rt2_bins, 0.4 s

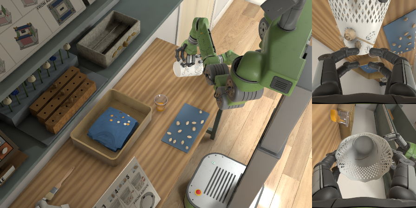R 436 -246 162, 57 81 14, -28 3 96, 112, tips 18 -64 147, 18 64 147, -18 64 147, -18 -62 147. L 482 -153 235, 19 27 -94, -84 55 -1, 20, tips 19 18 131, 18 -18 131, -18 -18 130, -18 18 130. Base. Camera -22 1138 1606, 28 -55 -78, -87 -49 3

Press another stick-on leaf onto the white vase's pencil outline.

0 128 128 128 128 128 128 59 128 128 128 128 128 128 128 128 128 128 128 128 128 127 125 128 128 128 215 128 128 128 128 128 128 128 128 128 128 128 128 128 128 128
